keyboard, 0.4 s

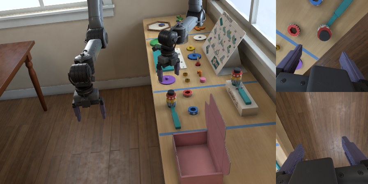R -269 703 906, 0 100 0, -100 0 -4, 94. L 84 734 1230, 0 100 0, -85 0 -53, 94. Base. Camera 915, -6 55 83, 99 10 0

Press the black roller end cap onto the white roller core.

L> a1 r7 w3
